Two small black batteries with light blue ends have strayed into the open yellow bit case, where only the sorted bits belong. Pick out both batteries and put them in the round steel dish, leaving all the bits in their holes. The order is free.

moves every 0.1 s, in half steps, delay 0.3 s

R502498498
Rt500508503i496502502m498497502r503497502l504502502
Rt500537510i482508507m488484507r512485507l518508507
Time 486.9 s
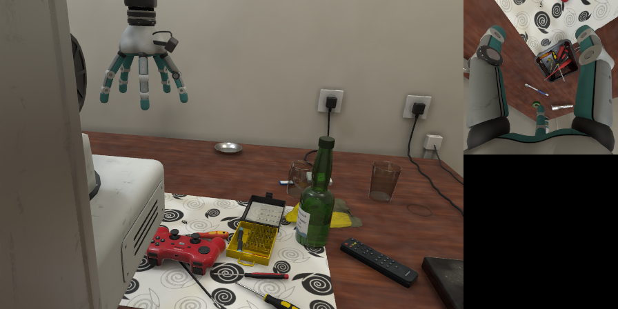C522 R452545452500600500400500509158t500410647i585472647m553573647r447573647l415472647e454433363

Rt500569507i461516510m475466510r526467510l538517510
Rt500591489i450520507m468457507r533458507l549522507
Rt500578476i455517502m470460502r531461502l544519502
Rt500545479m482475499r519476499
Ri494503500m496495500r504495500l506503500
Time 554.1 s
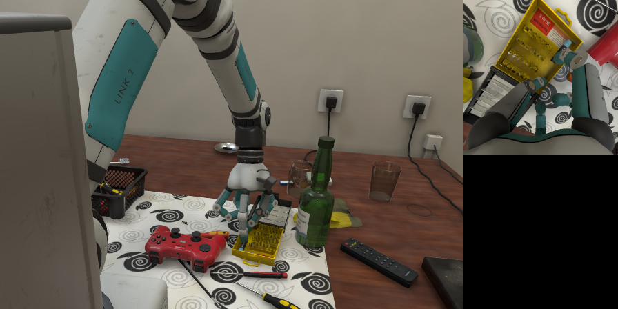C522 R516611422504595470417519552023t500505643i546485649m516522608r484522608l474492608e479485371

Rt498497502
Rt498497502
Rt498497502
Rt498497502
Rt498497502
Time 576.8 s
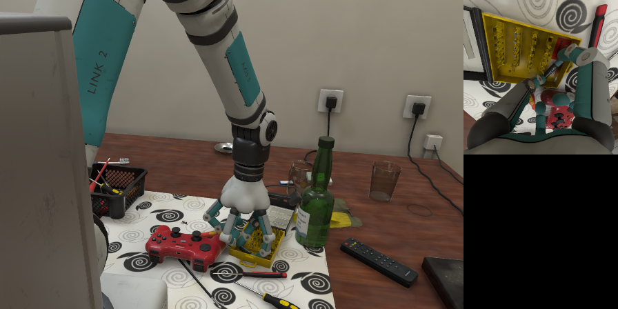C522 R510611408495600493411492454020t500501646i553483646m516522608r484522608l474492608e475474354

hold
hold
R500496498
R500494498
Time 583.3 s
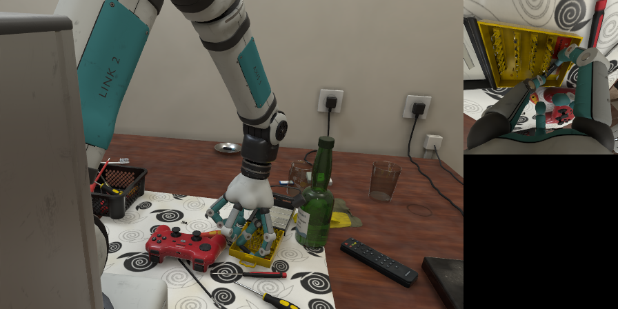C522 R511611409487598486409482461021t500501646i553484646m516522608r484522608l474492608e478477358

R500500494504488496500i506496502
Ri508496502
R500498498500498498500
Ri504499500
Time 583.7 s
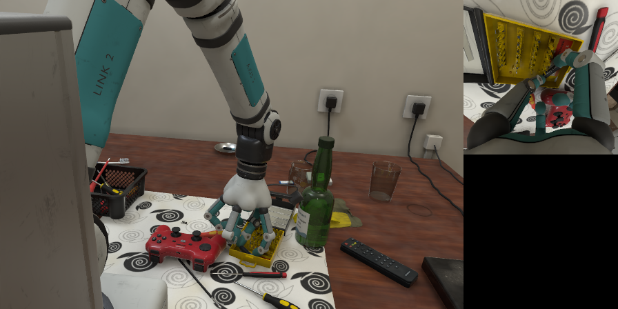C522 R510611408492599488413487453020t500501646i544487645m516522608r484522608l474492608e476476356

R500500498
Ri501500500
Ri499500500
Ri509497500
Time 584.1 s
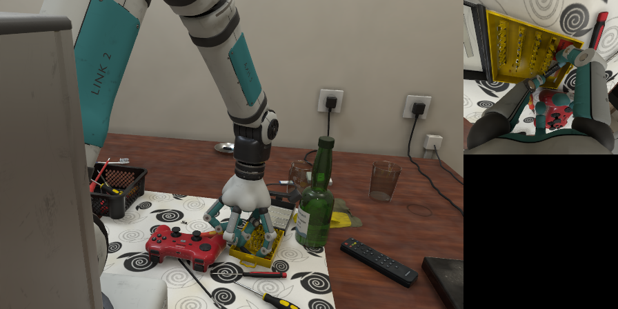C522 R510611408494599489415489449020t500501646i550483647m516522608r484522608l474492608e476475356

hold
hold
hold
hold
hold
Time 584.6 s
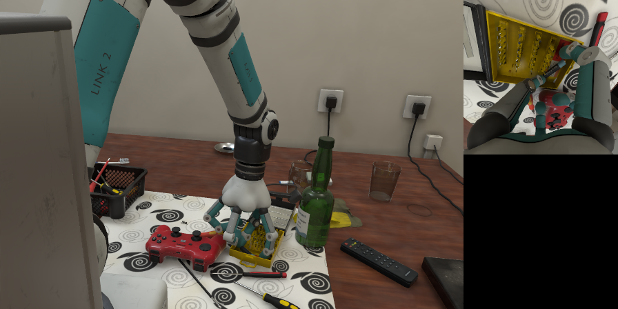C522 R510611408494599489415489449020t500501646i558481647m516522608r484522608l474492608e476475355

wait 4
R500494498
R500486498500502498500
R500480498498506496500
R500478496494512494500
R500486492488524495500
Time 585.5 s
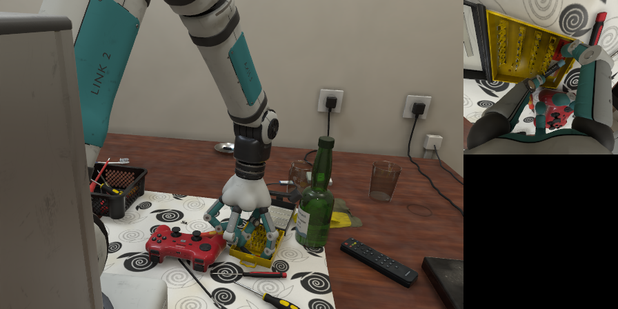C522 R511610408494599489415489449020t500500646i560480647m516522608r484522608l474492608e476475355

R501494486486532497500
R501500482486536499500
R503502478486536501500
R505504480490532503500
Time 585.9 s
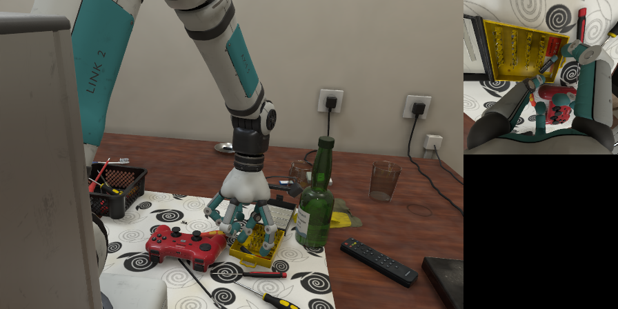C522 R511607407496599485410490459020t500500646i560480647m516522608r484522608l474492608e474474354

R505504482492526502500
R503502488496516502500
hold
hold
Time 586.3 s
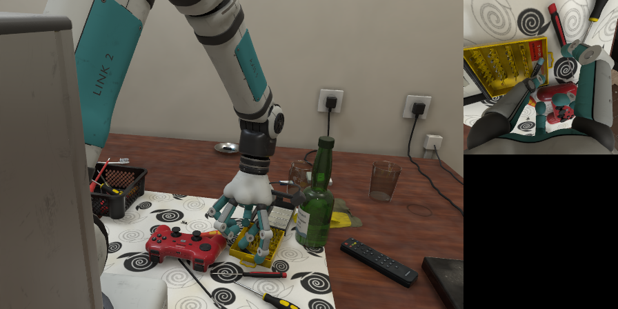C522 R511607403491597477402487485020t500500646i560480647m516522608r484522608l474492608e477476356

R498500496504484498500
R498500494510468497500
R498502494512462497500
R500506494512466497500
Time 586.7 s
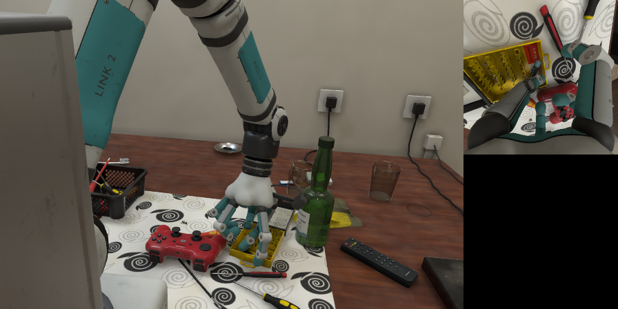C522 R512608402489597476401486490020t500500646i560480647m516522608r484522608l474492608e478476356

R504508494510472501500
R504508494508476504500
R506504494506482502500
R508502494504488498500
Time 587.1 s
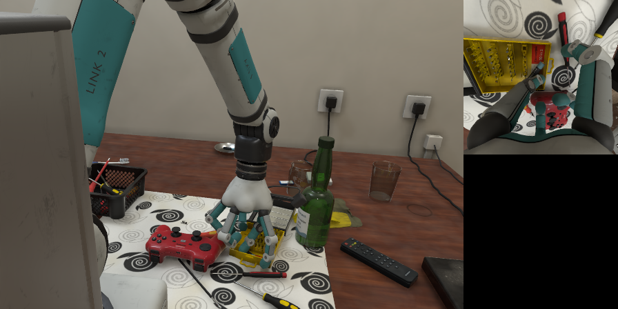C522 R512609401496598483407490464020t500500646i560480647m516522608r484522608l474492608e475474353

R508500494506492496500
R506498496506496494500
R504498496504496494500
R504500498504496496500
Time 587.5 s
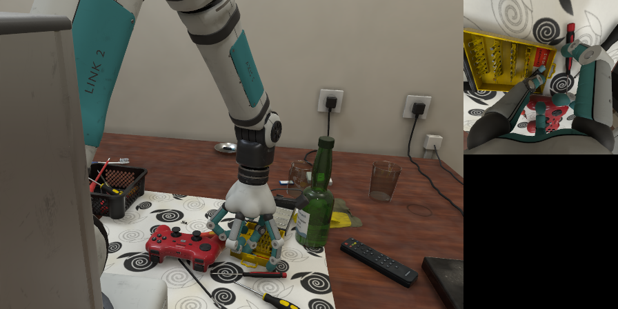C522 R513610400497599486412490453020t500500646i560480647m516522608r484522608l474492608e475474352

hold
hold
hold
hold
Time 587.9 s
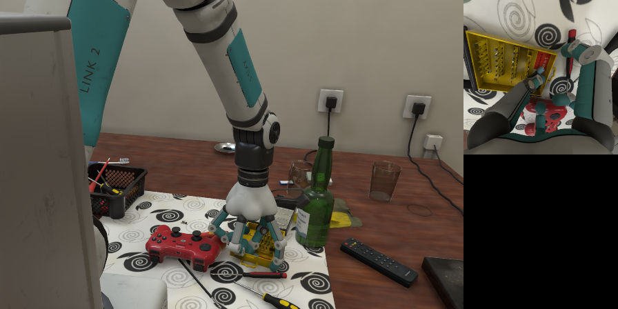C522 R514610400501599490414495450020t500500646i560480647m516522608r484522608l474492608e474473350

hold
hold
hold
R502498500502498498500
R504498500504498498500
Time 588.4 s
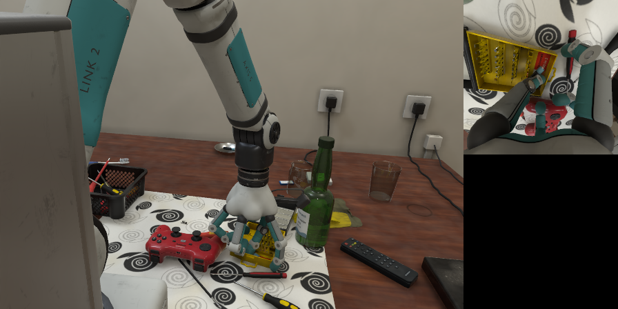C522 R514610400501599490414496450020t500500646i560480647m516522608r484522608l474492608e474473350

R504498500504498498500
R502498500504498496500
hold
hold
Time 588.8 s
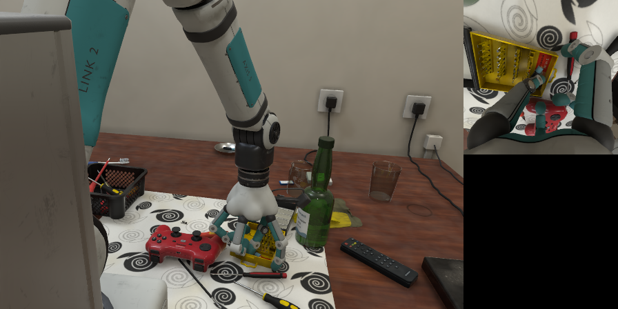C522 R515610400502600492414497449020t500500646i560480647m516522608r484522608l474492608e474473350

R500496498496500500500
R498490498494500500500
R494482500496502502500
R492478504496500504500
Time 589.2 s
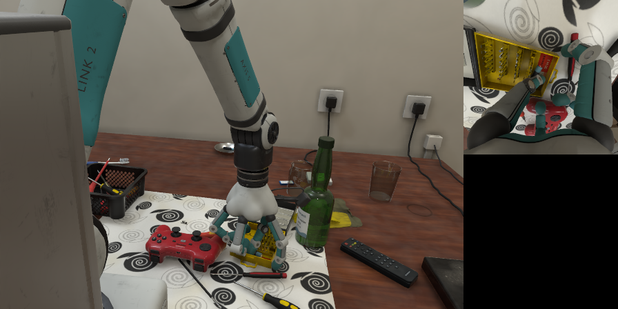C522 R515610400503600493415499448020t500500646i560480647m516522608r484522608l474492608e473472349

R491482514500498506500
R489490523502496508500
R487498525502498508500
R489502523502500504500
